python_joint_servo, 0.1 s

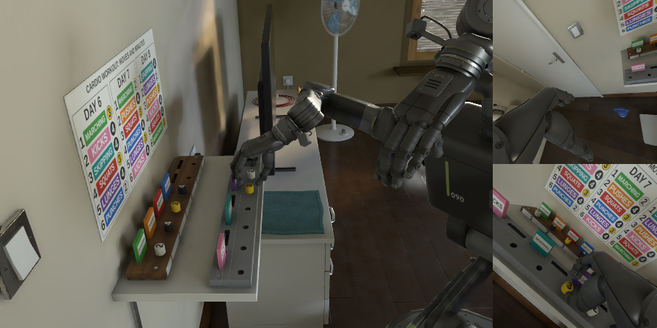R joints 135 81 -102 129 -125 85 -108, 501 -384 921, 24 -11 -96, 87 -41 26, 32, tips 15 23 124, 23 71 125, 6 71 125, -10 40 66, -21 39 60. L joints 154 27 -88 79 99 -99 53, 508 112 1179, 0 0 -100, -100 0 0, 96, tips 15 12 123, 21 -106 124, 4 -106 125, -13 -107 122, -28 -104 102. Torso joints 126. Base. Camera 1011 503 1501, -44 -77 -46, -85 52 -7
right.servo_j([2.363, 1.411, -1.782, 2.252, -2.179, 1.476, -1.892])
right.gripper.move(0.032)
right.move_thumb(0.015, 0.023, 0.124)
right.move_index(0.023, 0.071, 0.125)
right.move_middle(0.006, 0.071, 0.125)
right.move_ring(-0.010, 0.040, 0.066)
right.move_little(-0.021, 0.039, 0.060)
left.servo_j([2.690, 0.474, -1.536, 1.384, 1.736, -1.736, 0.928])
left.gripper.move(0.096)
left.move_thumb(0.015, 0.012, 0.123)
left.move_index(0.021, -0.106, 0.124)
left.move_middle(0.004, -0.106, 0.125)
left.move_ring(-0.013, -0.107, 0.122)
left.move_little(-0.028, -0.104, 0.102)
torso.move(0.126)
base.move(0.000, 0.000, 0.000)

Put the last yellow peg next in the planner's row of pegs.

right.servo_j([2.344, 1.415, -1.791, 2.258, -2.199, 1.463, -1.879])
right.move_thumb(0.015, 0.024, 0.124)
right.move_index(0.023, 0.069, 0.125)
right.move_middle(0.006, 0.070, 0.125)
right.move_ring(-0.010, 0.040, 0.065)
